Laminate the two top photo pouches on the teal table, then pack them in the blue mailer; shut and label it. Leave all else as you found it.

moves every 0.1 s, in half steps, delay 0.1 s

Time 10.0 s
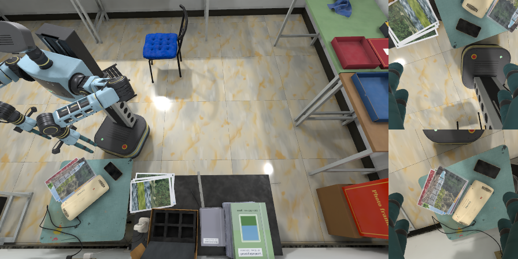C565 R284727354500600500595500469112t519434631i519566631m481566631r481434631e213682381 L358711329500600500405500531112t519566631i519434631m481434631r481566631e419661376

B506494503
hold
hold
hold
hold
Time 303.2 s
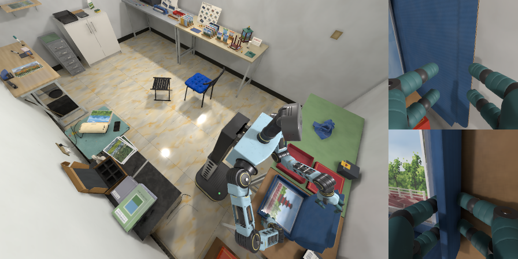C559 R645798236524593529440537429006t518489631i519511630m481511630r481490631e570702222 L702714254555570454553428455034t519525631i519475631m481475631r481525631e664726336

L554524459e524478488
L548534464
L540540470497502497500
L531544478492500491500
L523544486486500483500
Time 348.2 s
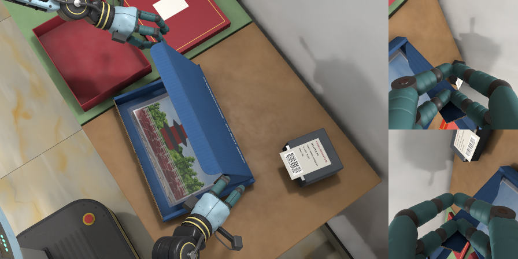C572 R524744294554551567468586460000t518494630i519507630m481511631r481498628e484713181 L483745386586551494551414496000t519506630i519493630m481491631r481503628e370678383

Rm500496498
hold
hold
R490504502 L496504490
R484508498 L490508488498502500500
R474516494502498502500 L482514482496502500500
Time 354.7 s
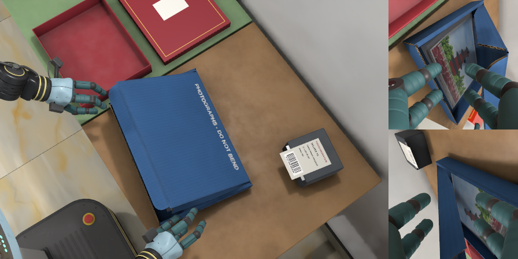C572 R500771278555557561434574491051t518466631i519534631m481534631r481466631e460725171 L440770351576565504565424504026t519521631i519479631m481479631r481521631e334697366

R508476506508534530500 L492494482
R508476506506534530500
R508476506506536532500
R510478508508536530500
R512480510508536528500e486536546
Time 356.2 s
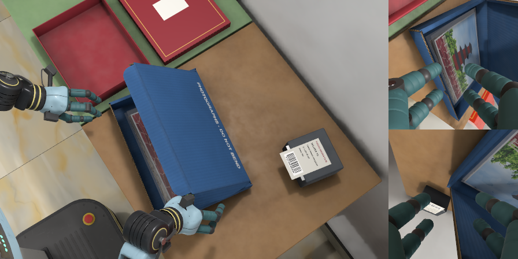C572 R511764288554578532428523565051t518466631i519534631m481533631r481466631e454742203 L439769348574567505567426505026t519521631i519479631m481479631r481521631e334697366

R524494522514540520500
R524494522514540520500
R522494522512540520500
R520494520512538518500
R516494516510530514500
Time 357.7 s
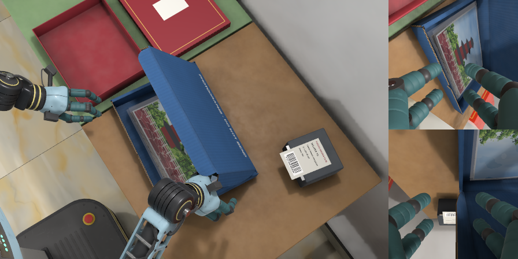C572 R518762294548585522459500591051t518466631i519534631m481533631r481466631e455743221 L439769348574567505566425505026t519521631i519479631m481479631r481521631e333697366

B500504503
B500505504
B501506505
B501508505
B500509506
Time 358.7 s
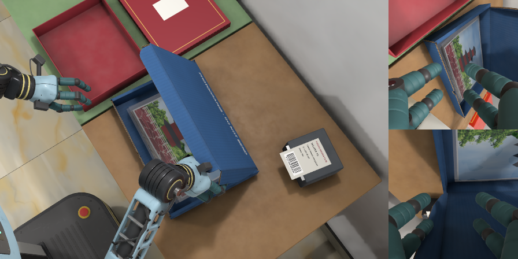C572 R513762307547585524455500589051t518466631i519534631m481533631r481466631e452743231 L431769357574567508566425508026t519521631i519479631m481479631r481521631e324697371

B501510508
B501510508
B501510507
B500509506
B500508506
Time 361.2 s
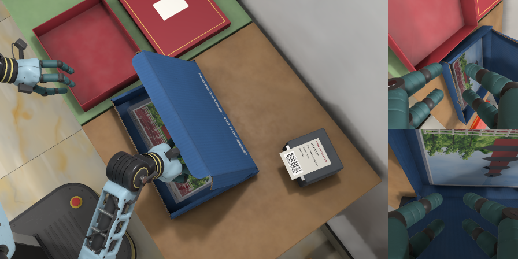C572 R498770315555576535445502583017t518483630i519516630m481515630r481484630e440744224 L421769368574566512565425510025t519521631i519480631m481480631r481520631e314697376

R490522458494468476500 L548482540512520490500
R494518460490464474500 L558478550516524488500
R498516458488462474500m500502500 L564474556518526486500
R498516458486462474500 L566472556518526486500
R498516458486462474500 L572468552518524488500
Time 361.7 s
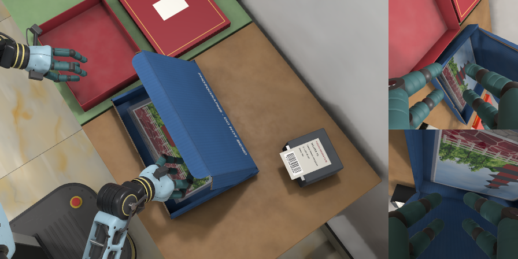C572 R496774307559568544428518567024t518479631i519520631m481520631r481480631e443739207 L432765377580560506560420493025t519521631i519480631m481480631r481520631e321697381

R498516460488462472500 L574466544516522488500
R498516458488462472500 L578462536516518490500e558498534
R498516458488462474500 L582462530514516492500e564496534
R502512458486464474500 L582460528516514494500e568490534
R506510458486464472500 L582460526516514494500e572484534
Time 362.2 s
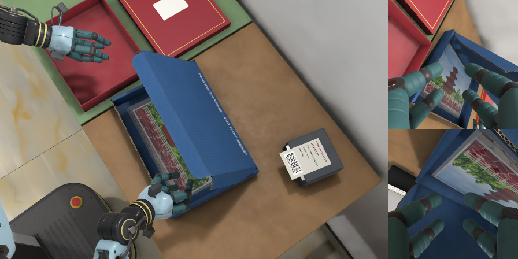C572 R496777299558561554419538543024t518479631i519520631m481520631r481480631e448730194 L448758385584554500552418476025t519521631i519480631m481480631r481520631e333697388

R510506458484466472500 L580460524516514494500e574478532
R514500460484466470500 L576462522514514494500e572472530
R516496460484466470500 L560468518510512496500e560470522
R518494460484466470500 L544476514508508496500e546476516
R518494460482468470500 L524484508
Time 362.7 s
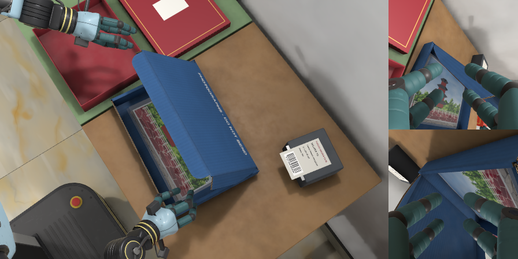C572 R498778291555556562421559518024t518479631i519520631m481520631r481480631e455719186 L463752390586550497546419464025t519521631i519480631m481480631r481520631e346692393

R520492460482468470500
R520494460482468468500
R520492460484468468500
R520494460484468470500
R518492460484468470500
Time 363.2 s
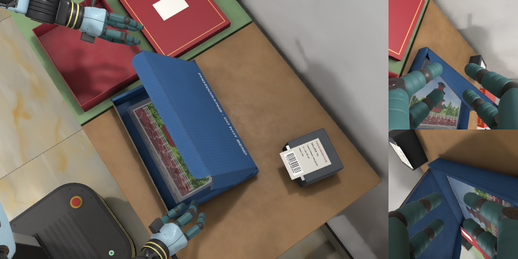C572 R503777283552552568435576492024t518479631i519520631m481520631r481480631e459709180 L466750391587550496545419462025t519521631i519480631m481480631r481520631e348692394

R518492462482468470500
R520488464482468468500
R526478474480468468500
R530464488480470468500
R536448504480474466500
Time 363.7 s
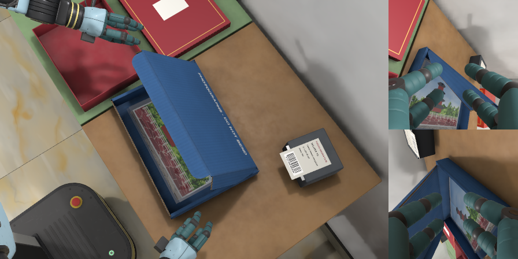C572 R507774276547550573458585469024t518479631i519520631m481520631r481480631e462700178 L466750391587550497545419462025t519521631i519480631m481480631r481520631e348692394

R540434516480476466500
R544426522478476464500
R544422524478476464500
R544424524478476466500
R540428524480478468500
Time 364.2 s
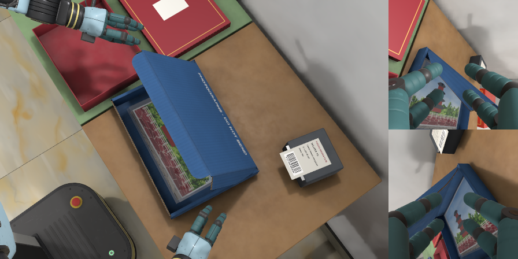C572 R516760280546550573486586450024t518479631i519520631m481520631r481480631e476682183 L466750391587550497545419462025t519521631i519480631m481480631r481520631e348692394

R532442518484482474500
R522458512490488480500e524450524
R512474506e514468516
Re508486510
hold
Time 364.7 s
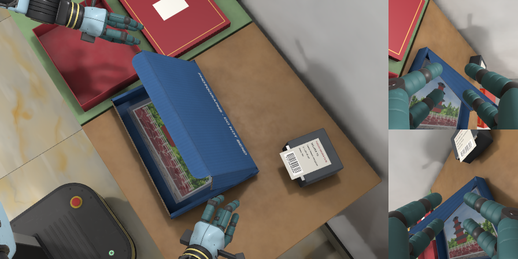C572 R522751283546550573505581442024t518479631i519520631m481520631r481480631e481672187 L466750391587550497545419462025t519521631i519480631m481480631r481520631e348692394

hold
hold
hold
R498498498
L498500500
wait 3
R500494502 L502494498
R504488508 L510490498
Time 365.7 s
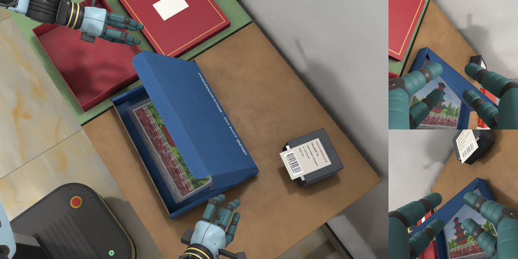C572 R522750283546550573505581442024t518479631i519520631m481520631r481480631e481672188 L466750391587550497545419462025t519521631i519480631m481480631r481520631e348692394

R510482518 L520482496e522486506
R512476524 L528476496e530480508
R512474530 L530476492e534480508
R508476532 L530478486
R498482534 L526484478
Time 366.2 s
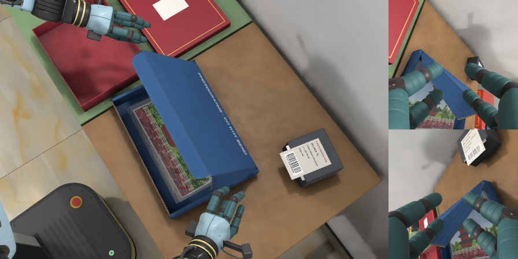C572 R525746288546550573505581442024t518479631i519520631m481520631r481480631e485669192 L471746390587550496545419462025t519521631i519480631m481480631r481520631e353689395

R488488534 L522488470e526500502
R482494532 L518494466
R482498530 L516496468
R484498526 L512498472
R484498520 L508500478
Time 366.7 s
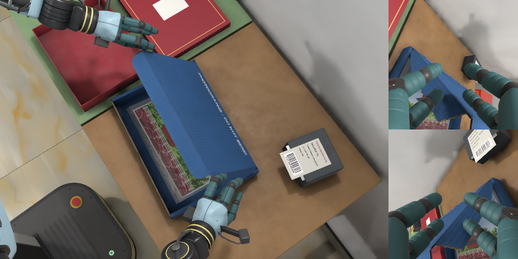C572 R523745295546550573505581442024t518479631i519520631m481520631r481480631e489665199 L476745384587550497545419462025t519521631i519480631m481480631r481520631e357690395

R486498516 L504500482
R486500512 L502500484
R488500512 L502500486
R490500512 L502500486
R492500510 L502500488
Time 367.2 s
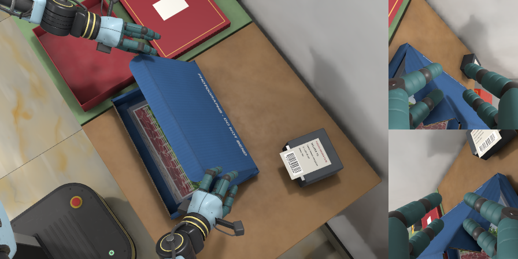C572 R520745298546550573505581442024t518479631i519520631m481520631r481480631e491665203 L477745381587550497545419462025t519521631i519480631m481480631r481520631e358692395

R492500506
L500500494
hold
hold
R498498500
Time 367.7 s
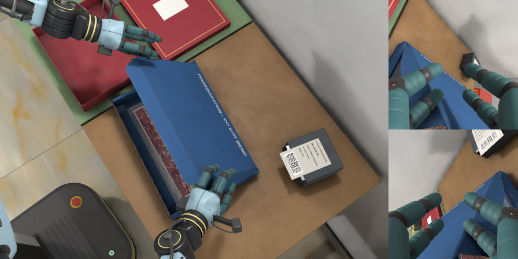C572 R520746299546550573505581442024t518479631i519520631m481520631r481480631e492664204 L477745380587550497545419462025t519521631i519480631m481480631r481520631e358692394

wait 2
R502500492502504502500 L494500506496496500500
R506500482506510506500 L490500514492490500500
R512500470510518512500 L484500524484482498500
R516502462514524518500 L478502530478474496500
R514506458518530520500 L472506530474468496500
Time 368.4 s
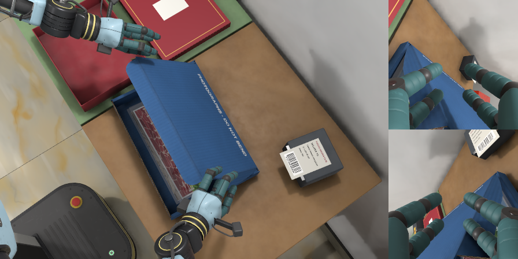C572 R521746296549549572498583445024t518479631i519520631m481520631r481480631e490667200 L476746382587549499547417470025t519521631i519480631m481480631r481520631e355694394

R508510456520534520500 L468512528472464494500
R500514458520538518500 L466514522472462494500
R496516460518538518500e496516492 L466518518474464494500
R490518468516534514500e508502510 L470518510480468494500
R486516478512528510500e516494524 L474516502486472496500
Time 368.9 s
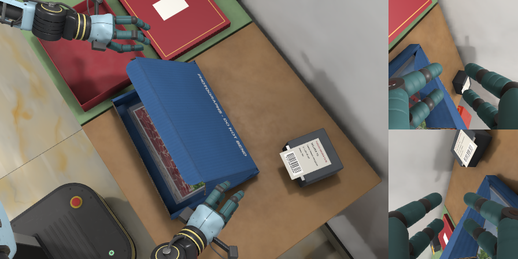C572 R523748288559547565474588460024t518479631i519520631m481520631r481480631e487672195 L470748388587548512548412499025t519521631i519480631m481480631r481520631e348701391

R484514486508520508500e518490530 L480514498490480498500
R488510492504514504500e518490530 L486510496494486498500
R492506494e512492520
L494502496
R496500498
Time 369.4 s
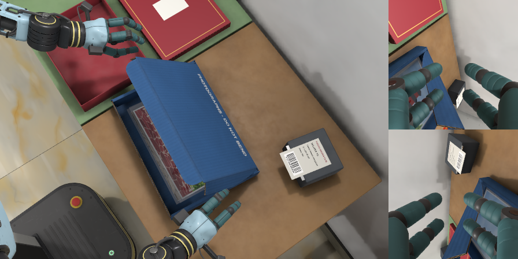C572 R521751285565547560466588468024t518479631i519520631m481520631r481480631e490670199 L467751388586547519546412510025t519521631i519480631m481480631r481520631e346704389

hold
hold
hold
Re498506496
Re490520480
Re484530470
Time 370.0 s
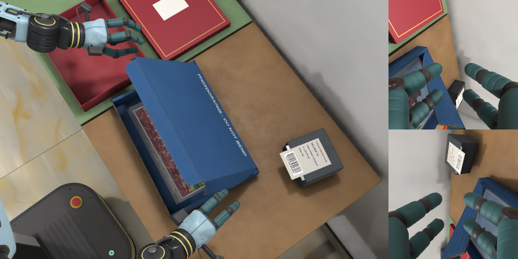C572 R521751285565547560466588468024t518479631i519520631m481520631r481480631e489671198 L466751388586547519546412510025t519521631i519480631m481480631r481520631e346704389

Re482532468
hold
hold
hold
hold
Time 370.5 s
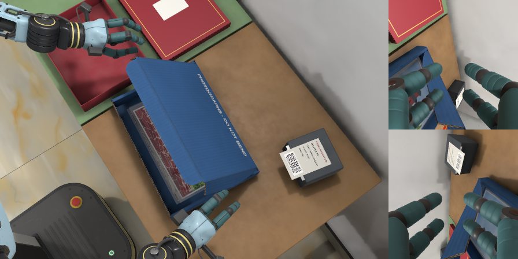C572 R521751285565547560466588468024t518479631i519520631m481520631r481480631e487675194 L466751388586547519546412510025t519521631i519480631m481480631r481520631e346704389

hold
R500498496
R506496488498502498500e496496496
R514492478496504496500e490494490
R522490466494508496500e484494482
R528490456494510494500e478498472 Le502502500
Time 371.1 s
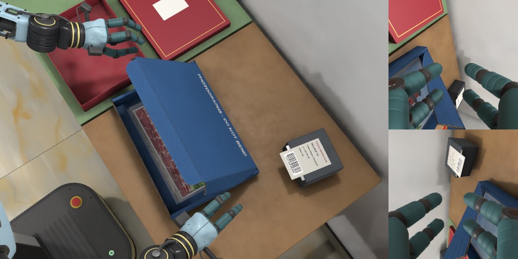C572 R523750282567547558466588467024t518479631i519520631m481520631r481480631e485675192 L466751388586547519546412510025t519521631i519480631m481480631r481520631e346704389

R530490450494512494500e470504468
R524492452494512496500e468512464 Le502498500
R516494462496512498500e470524466
R506500478e472536470
R494502496502504502500e472544476
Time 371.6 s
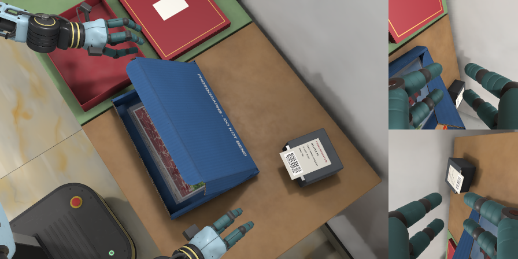C572 R528749274572547551466588466024t518479631i519520631m481520631r481480631e479678185 L466751388586547519546412510025t519521631i519480631m481480631r481520631e346704389

R484504516504500504500e466564478
R476504532506496504500e484556494
R470502548508490504500e494550504
R468500554508488504500e504540512
R470500550506488504500e504534512
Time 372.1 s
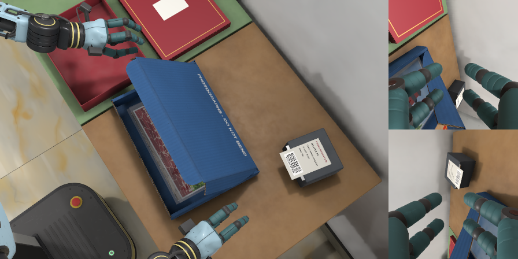C572 R524750280569547555465588469024t518479631i519520631m481520631r481480631e476689183 L466751388586547520546412510025t519521631i519480631m481480631r481520631e346704389

R476498540504490502500e506524512
R484498526
hold
hold
hold
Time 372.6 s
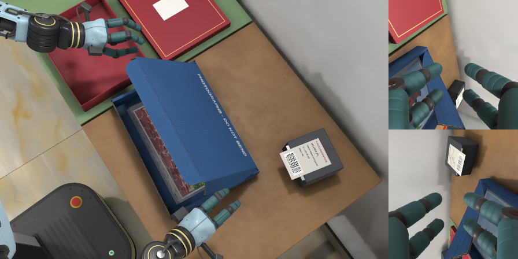C572 R521750286566547558465588469024t518479631i519520631m481520631r481480631e476692185 L466751388586547519546412510025t519521631i519480631m481480631r481520631e346704389

hold
R496498502 L502498494500498500500
R494498506 L506498490
R492498512500498500500 L512496482498496500500
R490498516 L514496478
R488498518 L514496476
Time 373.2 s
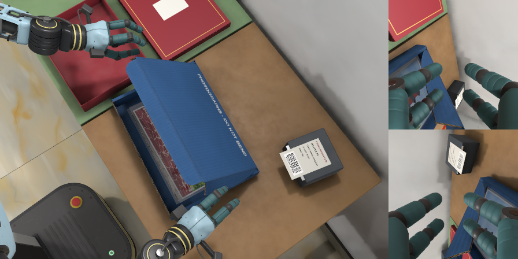C572 R520750288566547559465588468024t518479631i519520631m481520631r481480631e476694185 L468751385586547521546412511025t519521631i519480631m481480631r481520631e348706389

R486498520502496502500 L512498478500502500500
R488498518502494500500 L510498482500506500500
R488498518500492500500 L508498484500508498500
R488500520500490500500 L506498486500510498500
R488500520500490500500m500499500 L506500486500510500500
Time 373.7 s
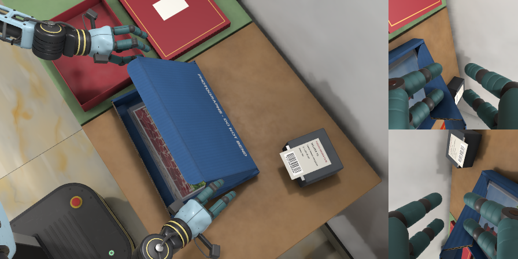C572 R518750292563547562466588467024t518479631i519520631m481521631r481480631e476697186 L471750382587547518546412510025t519521631i519480631m481480631r481520631e350707389

R490500516502492500500 L506500488500508500500
R492498514502492500500 L504500490500506500500
L502500492
hold
Rm500498500
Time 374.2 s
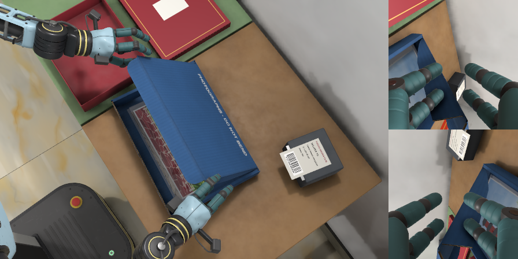C572 R517750294560547565468588466024t518479631i519520631m481521631r481480631e476698187 L471750380587547514547412507025t519521631i519480631m481480631r481520631e351706389

L500498496
hold
Rm500497499
hold
Lm500500499
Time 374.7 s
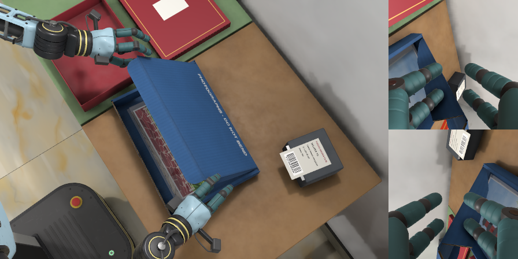C572 R517750294560547565468588465024t518479631i519520631m481521631r481480631e476698187 L472750380587547514547412507025t519521631i519480631m481480631r481520631e351706389

R494500502500500500500m500497499 L498500496500502500500
R492502500500498500500 L496502496500504500500
R490506498498494498500 L492508494502506500500
R486510496496492496500m500497500 L488512492506508502500
R482518494494488492500 L484520488508512504500m500500501
R476524492492484492500 L480526484512516506500
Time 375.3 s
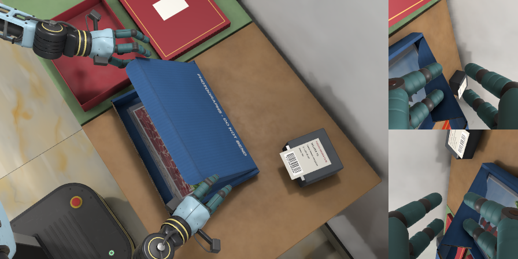C572 R516752294559547566471588463024t518479631i519520631m481520631r481480631e476697187 L470752380587548512548412503025t519521631i519480631m481480630r481520631e350705389

R472532492490482490500 L478532482514518506500
R470536492488480488500 L476538480514520506500
R470540492488480488500 L476540480514520506500m500499501
R470542492488480488500 L478544482514520506500
R472544492490480488500 L478546482512518506500
